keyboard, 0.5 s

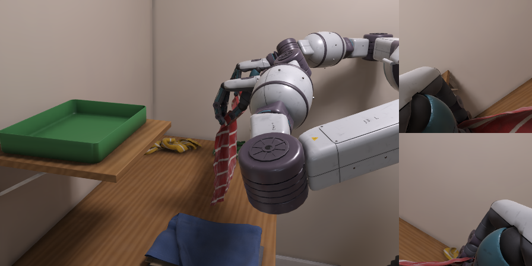R 170 307 1395, -34 94 8, -91 -35 23, 0, tips 18 48 154, 30 61 154, 6 62 155. L 92 313 1031, -34 94 3, 91 33 -23, 0, tips 21 -48 154, 31 -63 155, 6 -61 155. Base. Camera 669, 1 33 94, 100 -4 0

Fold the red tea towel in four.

R> d2 f22 w2 l2 L> d1 f23 w1 l1
